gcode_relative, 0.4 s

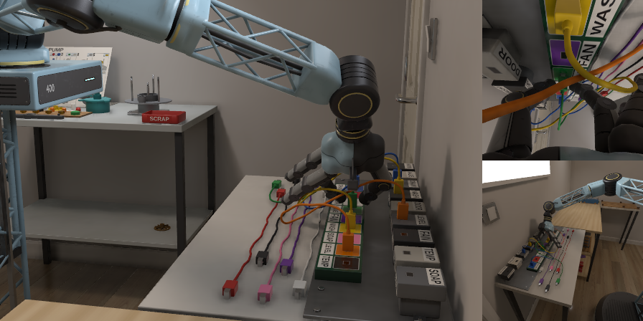R 811 -84 57, 3 58 -82, -100 4 -1, 23, tips 0 -24 176, 30 125 157, 0 22 178, -30 125 157. Base. Camera 799 -1277 394, -17 96 -22, 98 17 0

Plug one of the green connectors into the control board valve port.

G91 G1 X0.0 Y0.0 Z0.0 A0.0 B0.0 C0.0 S16.4
M100 (thumb) 0.0 4.7 -0.4
M100 (middle) 0.0 -4.9 0.3
